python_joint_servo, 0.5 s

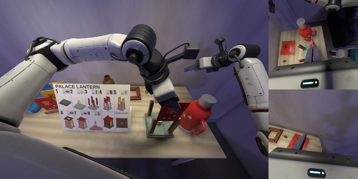R joints 62 19 -29 68 -136 74 -5, 743 -169 264, 64 31 -71, 43 -90 0, 60. L joints 92 28 -77 120 -94 69 23, 382 -62 304, 18 -54 -82, -95 -32 0, 3. Torso joints 394. Base. Camera 147 25 586, 67 22 -71, 31 -95 0
right.servo_j([1.088, 0.327, -0.514, 1.183, -2.375, 1.287, -0.080])
right.gripper.move(0.060)
left.servo_j([1.610, 0.492, -1.335, 2.098, -1.639, 1.211, 0.397])
left.gripper.move(0.003)
torso.move(0.394)
base.move(0.000, 0.000, 0.000)

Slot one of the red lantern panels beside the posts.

left.servo_j([1.505, 0.506, -1.419, 2.129, -1.788, 1.142, 0.407])
left.gripper.move(0.000)
